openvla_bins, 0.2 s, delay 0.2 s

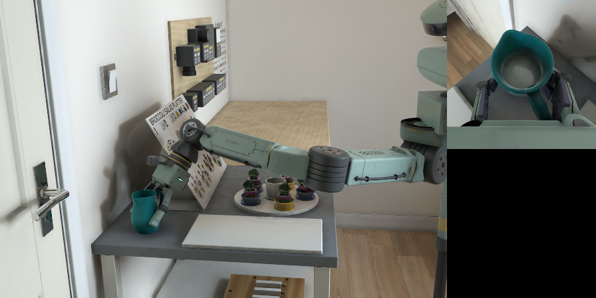R -196 171 1318, -50 85 -15, -58 -20 79, 74. Base. Camera 545, -3 -96 -26

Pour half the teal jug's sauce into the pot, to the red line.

128 120 126 128 128 128 132 128 128 128
